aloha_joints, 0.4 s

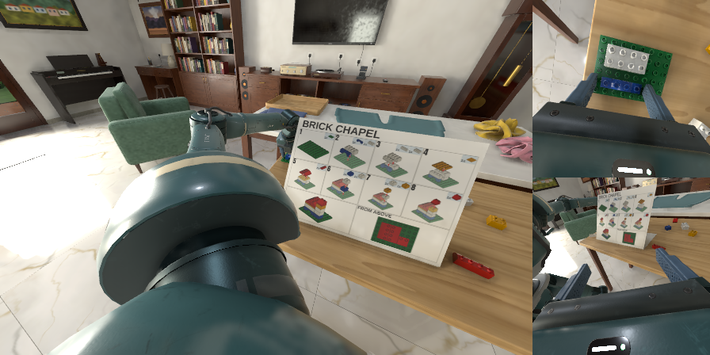R joints 21 37 12 113 -63 89 -44, 396 -204 978, 10 98 -19, 99 -10 3, 110. L joints 52 87 -60 73 -101 61 31, 425 690 788, 30 27 -92, 68 -74 0, 77. Torso joints 257. Base. Head 69 37. Camera 61 81 1199, 29 74 -61, 93 -36 0
[0.904, 1.522, -1.043, 1.269, -1.767, 1.068, 0.549, 0.70, 0.369, 0.649, 0.209, 1.970, -1.103, 1.557, -0.771, 1.00, 0.257, 0.000, 0.000, 0.000, 1.200, 0.650]

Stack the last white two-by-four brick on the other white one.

[0.941, 1.519, -1.006, 1.262, -1.811, 1.125, 0.566, 0.70, 0.369, 0.649, 0.208, 1.970, -1.104, 1.557, -0.771, 1.00, 0.257, 0.000, 0.000, 0.000, 1.200, 0.650]
